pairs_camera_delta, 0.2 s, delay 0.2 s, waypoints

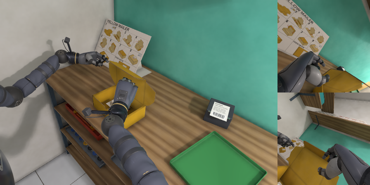R -53 -18 784, 12 -11 99, 20 -97 -13, 18, tips 15 23 124, 15 69 125, 7 44 74, -10 40 66, -21 39 59. L -187 -160 1005, 83 47 -29, -52 49 -69, 18, tips 15 -24 124, 15 -70 126, 6 -43 74, -10 -40 66, -22 -39 60. Base. Camera 1501, 6 -79 -61

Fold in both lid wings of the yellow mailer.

R: position x=+23 y=+10 z=-7 rotation rx=-2.9 ry=-8.6 rz=-3.9 grip=-1 thumb thumb_x=+0 thumb_y=+0 thumb_z=+0 index index_x=+0 index_y=+0 index_z=+0 middle middle_x=+0 middle_y=+0 middle_z=+0 ring ring_x=+0 ring_y=+0 ring_z=+0 little little_x=+1 little_y=+0 little_z=-1 | L: position x=+0 y=+1 z=+0 rotation rx=+0.3 ry=-0.2 rz=+0.6 grip=-1 thumb thumb_x=+0 thumb_y=+0 thumb_z=+0 index index_x=-1 index_y=+0 index_z=-1 middle middle_x=+0 middle_y=+0 middle_z=+0 ring ring_x=+0 ring_y=+0 ring_z=+0 little little_x=+0 little_y=+0 little_z=+0 | base forward=+0 left=+0 turn_left=+0.0
